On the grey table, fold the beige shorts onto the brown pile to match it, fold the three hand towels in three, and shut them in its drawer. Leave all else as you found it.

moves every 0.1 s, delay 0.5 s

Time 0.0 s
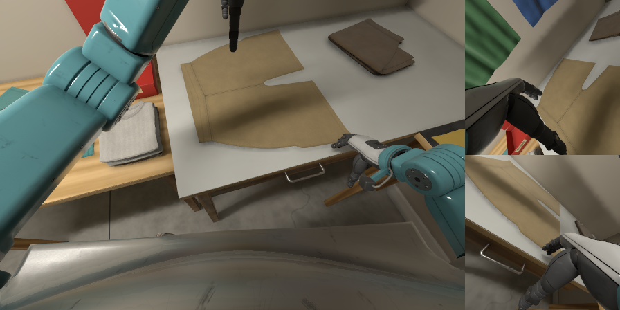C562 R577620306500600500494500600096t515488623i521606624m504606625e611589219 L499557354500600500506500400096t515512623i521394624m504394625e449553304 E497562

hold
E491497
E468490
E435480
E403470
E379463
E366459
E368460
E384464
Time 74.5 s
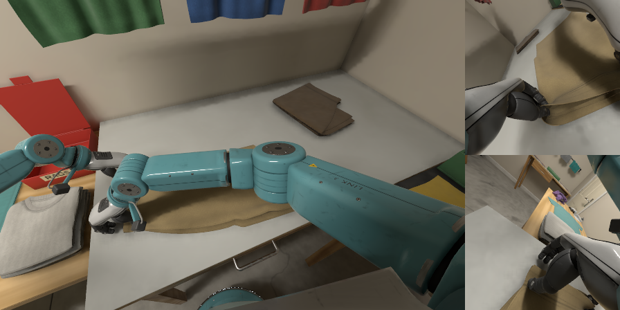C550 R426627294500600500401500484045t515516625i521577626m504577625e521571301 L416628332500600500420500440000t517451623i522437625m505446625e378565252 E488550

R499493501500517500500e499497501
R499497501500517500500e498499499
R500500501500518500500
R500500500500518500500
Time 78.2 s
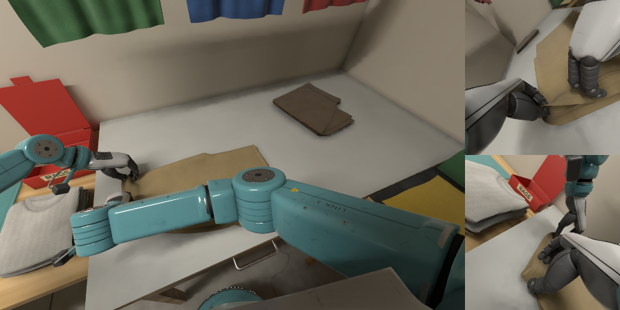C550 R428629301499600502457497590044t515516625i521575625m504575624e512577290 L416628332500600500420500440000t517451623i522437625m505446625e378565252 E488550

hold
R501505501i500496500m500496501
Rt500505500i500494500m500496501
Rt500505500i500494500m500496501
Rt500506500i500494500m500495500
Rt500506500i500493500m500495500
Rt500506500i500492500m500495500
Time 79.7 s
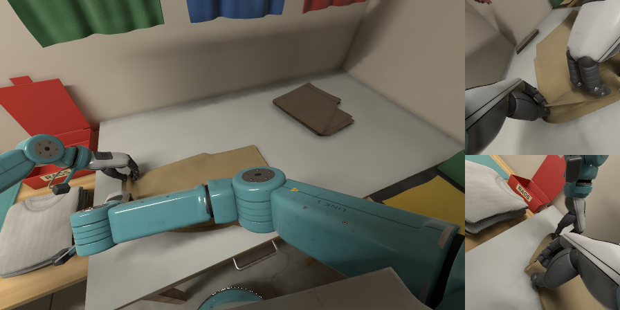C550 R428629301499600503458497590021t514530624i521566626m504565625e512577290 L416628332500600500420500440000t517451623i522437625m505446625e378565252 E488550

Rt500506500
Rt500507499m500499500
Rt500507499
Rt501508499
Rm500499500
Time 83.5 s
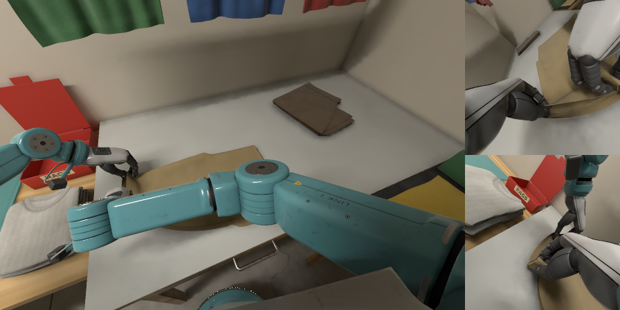C550 R430623301499600502458498591006t515544624i522564625m504565625e514575293 L417622332500600500420500440000t517451623i522437625m505447625e378562252 E488550

hold
R502494500499500502500 L502494502499500500500
R505487502498500504500 L506487503499500501500
R509481505498500505500e514491516 L510481505499500502500
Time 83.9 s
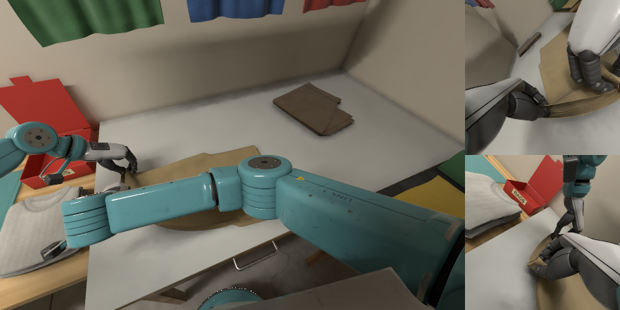C550 R432619301499600502458498591006t515544624i522564625m504565625e514574295 L418619332500600500420500440000t517451623i522437625m505447625e377562252 E488550

R512478507497500506500e518484522 L512477506499500503500
R515474508497500508500e523480526 L515472508499500503500
R518471509496500509500e528476527 L519470509499500503500
R521470510496500509500e531477525 L521469509499500503500
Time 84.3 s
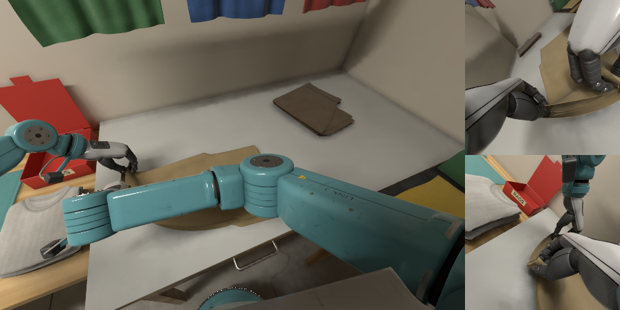C550 R432616302496600501458498591006t515544624i522564625m504565625e516574296 L419617333499600499420499440000t517451623i522437625m505447625e378561253 E488550

R522470510496500509500e533480521 L522470509499500503500
R523472511495500509500e536487517 L523472510498500503500
R524473511495500509500e537493513 L523473511498500503500
R525476511496500509500 L523476510
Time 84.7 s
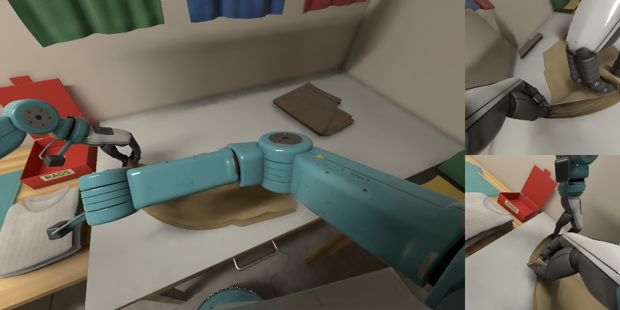C550 R438606305485599497458497591006t515544624i522564625m504565625e526565307 L425606336495600498420495440000t517451623i522437625m505447625e380556259 E488550

R524478511497500508500 L523478509499500502500
R520482509497500506500 L520481508
R517486508497500505500 L517485507500500502500
R513490506498500504500 L512490506
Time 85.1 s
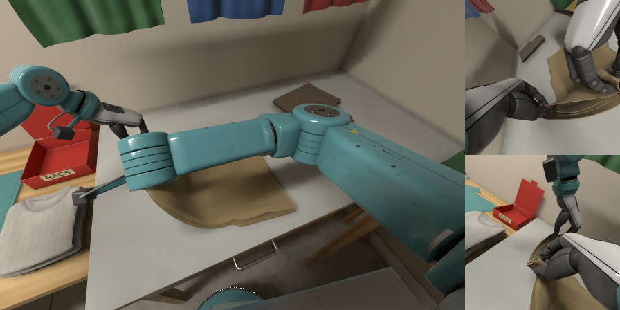C550 R448593309471595490458497591006t515543624i522564625m504565625e541560315 L435593340491599496421490440000t517451623i522437625m505447625e385550268 E488550

R510493504499500503500 L509493504500500501500
R505496502 L505496502
hold
hold
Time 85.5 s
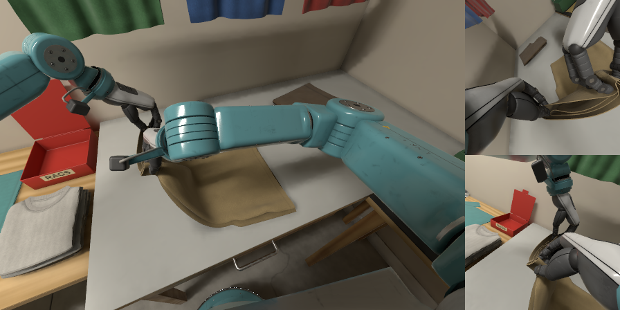C550 R457585314460591486459496591006t515543624i522564625m504565625e554560317 L444585344488599495421487440000t517451623i522437625m505447625e391546275 E488550

hold
hold
hold
B500498500
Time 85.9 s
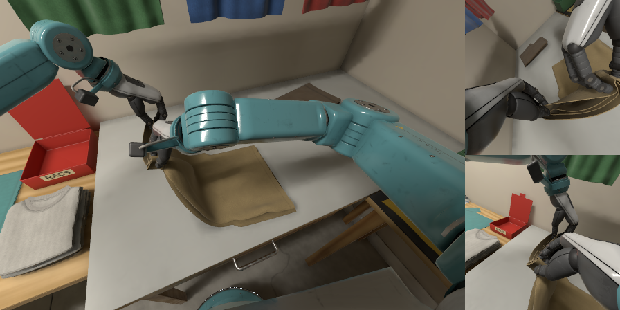C550 R459583315459590485459496591006t515543624i522564625m504565625e558560317 L446583345487599495421487440000t517451623i522437625m505447625e393545277 E488550

B501490500
B504478500
B507465500
B508454500
B509446500
B510442500
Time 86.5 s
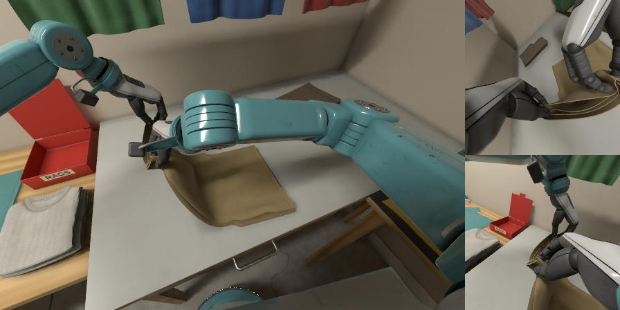C550 R459583315459590486459496591006t515543624i522564625m504565625e559560317 L446583345487599495421487440000t517451623i522437625m505447625e394545277 E488550

B511441500
B511443500
B509447499
B508454499
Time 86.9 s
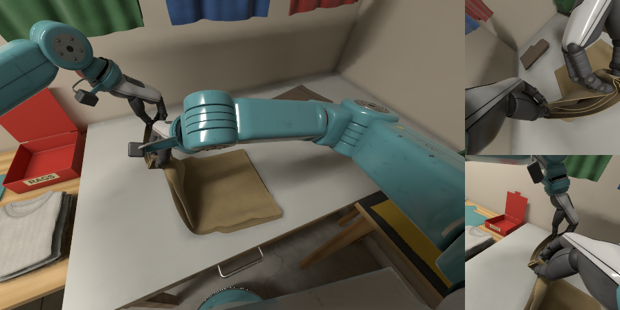C550 R459583315459590486459496591006t515543624i522564625m504565625e561560318 L446583345487599495421487440000t517451623i522437625m505447625e396545278 E488550

B506464500
B504476500
B502489500
hold
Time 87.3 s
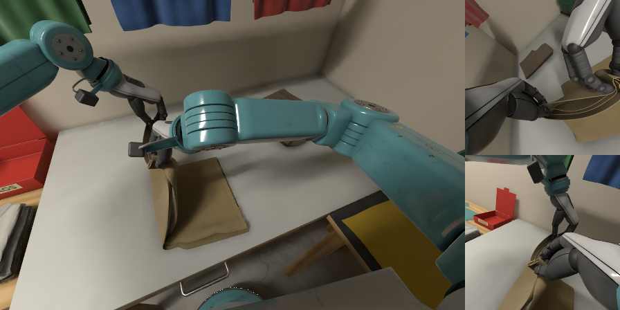C550 R459583314459590485459496591006t515543624i522564625m504565625e560560317 L446583345487599495421487440000t517451623i522437625m505447625e396545277 E488550

hold
hold
hold
hold
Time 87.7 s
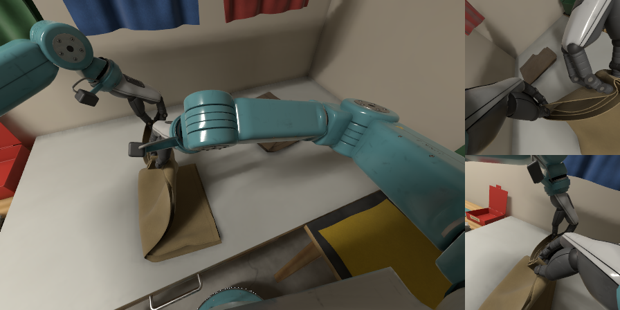C550 R458583314458590485459496591006t515543624i522564625m504565625e557560317 L446583345487599495421486440000t517451623i522437625m505447625e393545276 E488550

hold
hold
hold
R503503501499500502500 L503503501
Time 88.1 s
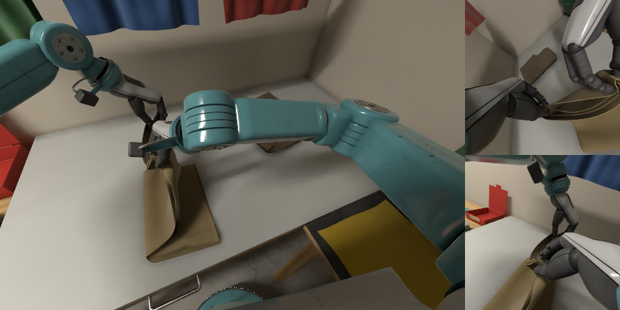C550 R459583315459590485459496591006t515543624i522564625m504565625e558560317 L446583345487599495421487440000t517451623i522437625m505447625e393545277 E488550

R506507502498500504500 L505507502500500501500
R509511504498500506500 L508510503499500502500
R511513504497500508500 L511512504499500502500
R514517505496500510500 L513516505499500503500
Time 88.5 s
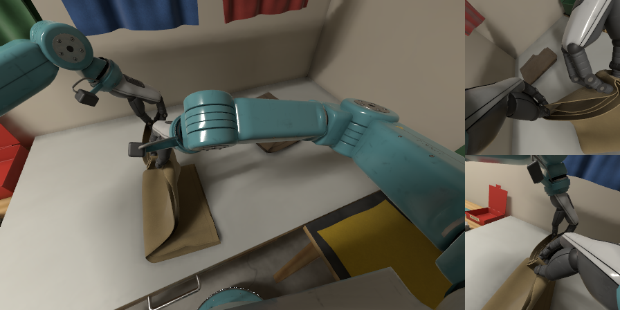C550 R459583315459590485459496591006t515543624i522564625m504565625e558560317 L446583345487599495421487440000t517451623i522437625m505447625e393545276 E488550

R515520506495500511500 L514519506499500503500
R516522507495500511500 L515521507499500503500
R517524507496499512500 L515523507499500503500
R517525506496499512500 L515524506499500503500
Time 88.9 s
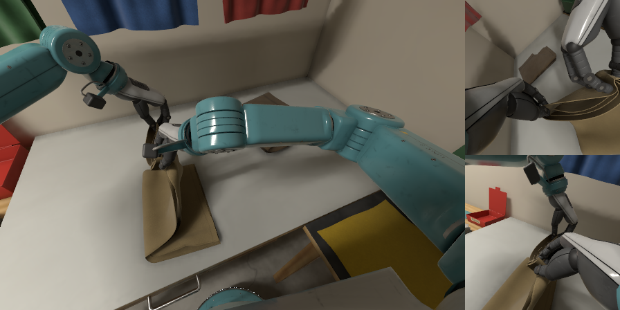C550 R461587316453586483459496591006t515543624i522564625m504565625e566566315 L448587346485599494421485440000t517451623i522437625m505447625e396546279 E488550

R517526506495500512500 L515524506499500503500
R516526507495500511500e525511480 L515524506499500503500
R516527507495500511500e522509482 L515525506499500503500
R515526506495500511500e517509483 L514524506499500503500
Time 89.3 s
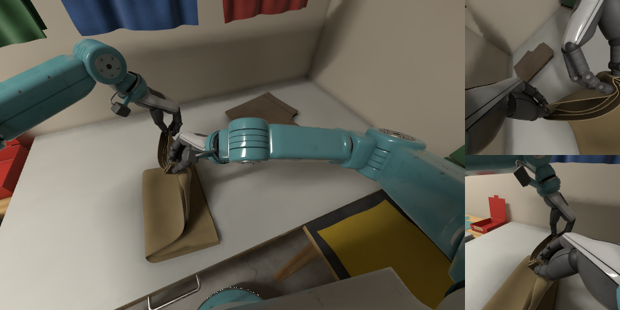C550 R468596318438575477460495591006t515544624i522564625m504565625e580575307 L455596349480598492422480440000t517451623i522437625m505447625e403549283 E488550

R513525505496500510500e513508485 L513523505499500503500
R511521504497500508500e509506489 L511519505500500503500
R509518503497501506500e506504492 L509517504500500502500
R507513502498501505500e504503495 L507513503
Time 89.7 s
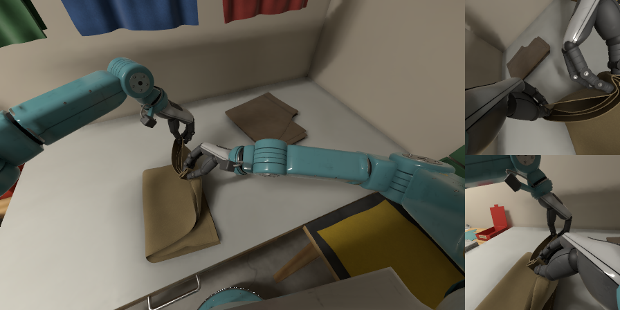C550 R474606321428563472460495591006t515544624i522564625m504565625e591581299 L461606351477597490423476441000t517451623i522437625m505447625e411553286 E488550

R505509502499500504500e502502497 L505509502500500501500
R503506501 L502505501
hold
hold
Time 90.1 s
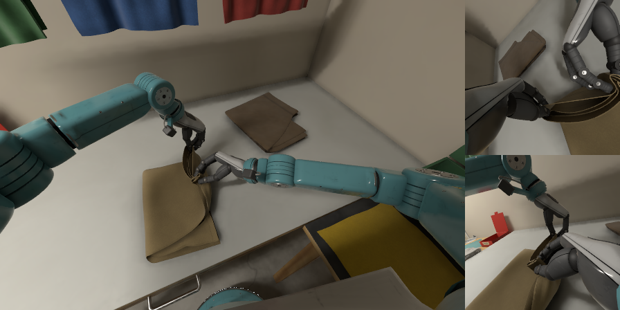C550 R479615323420551469461495592006t515544624i522564625m504565625e596583294 L466615353472596489424471441000t517451623i522437625m505447625e419556289 E488550

hold
hold
hold
R499500500
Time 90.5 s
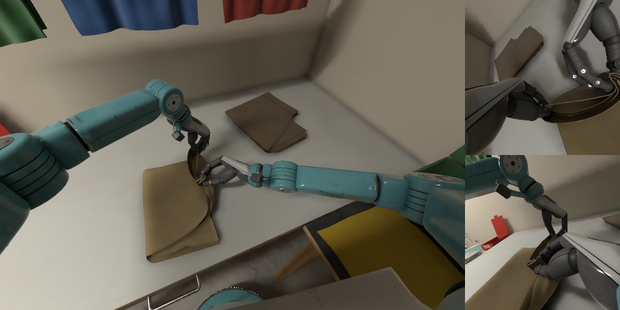C550 R481618323418547468461494592006t515544624i522564625m504565625e596584293 L467618354471595489425470441000t517451623i522437625m505447625e421557289 E488550

hold
R499500500
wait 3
R496494498 L496494498
R491487496500500499500 L491488496500500499500
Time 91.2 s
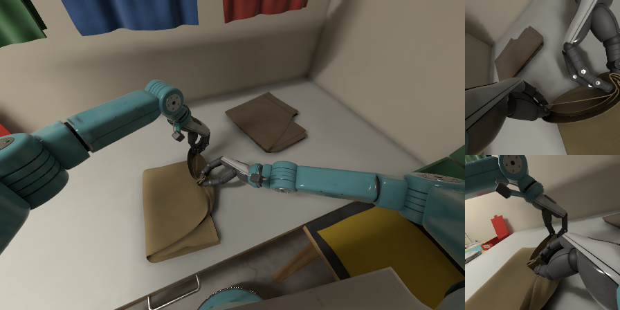C550 R480618323418547468461494592006t515544624i522564625m504565625e596584293 L467618354471595489425470441000t517451623i522437625m505447625e421557289 E488550

R485481494501500498500 L486481495
R481477493501500497500 L482478493500500498500
R477473491501500496500 L477474491500500498500e472487491
R474470489502500496500 L473471490501500498500e469485488
R471469488502500496500 L471470489501500498500e469486486
R470471488502499496500 L470471488500500497500
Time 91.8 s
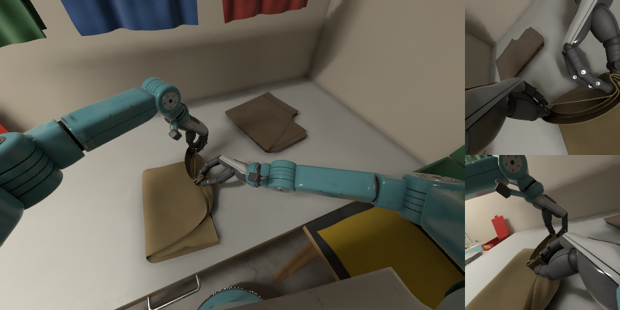C550 R478615322418548469461495592006t515544624i522564625m504565625e594585293 L465615353472595489425471441000t517451623i522437625m505447625e416556288 E488550

R469472488502499496500 L469473488500500497500
R468472488502500496500 L467473488501500497500
R467473487502500495500e458491516 L466474487501500497500
R466475486502500495500e456487516 L466475487500500497500
